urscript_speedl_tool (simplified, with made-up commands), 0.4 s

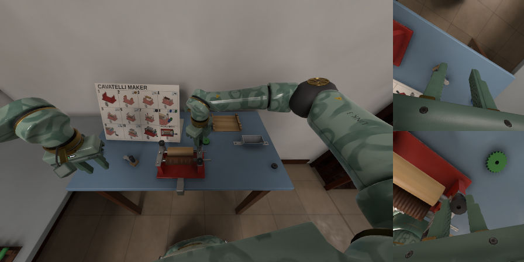R 13 466 355, 0 100 0, 64 0 77, 24. L -318 393 195, 1 100 1, -95 1 -33, 36. Base. Camera 590, 0 74 67, 100 0 0

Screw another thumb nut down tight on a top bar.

right: speedl(in_tool([0.000, 0.001, 0.001, 0.00, 0.00, 2.10]), a=5)
right: rq_move(255)
left: speedl(in_tool([0.000, 0.000, 0.000, 0.00, 0.00, 0.00]), a=5)
left: rq_move(172)
set_base([0.000, 0.000, 0.000])
